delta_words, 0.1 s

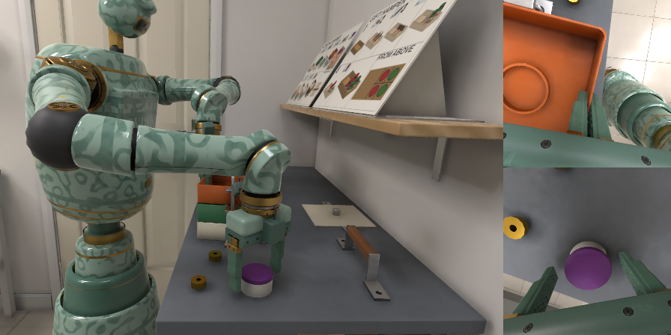R 22 303 491, 0 100 0, 75 0 66, 86. L -110 219 760, -1 97 -23, -100 1 8, 3. Base. Camera 335, 1 22 98, 100 -4 0

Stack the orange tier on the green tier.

R left 1 down 3 tipaway 0 L up 1 tipaway 0 close 2 B500500500
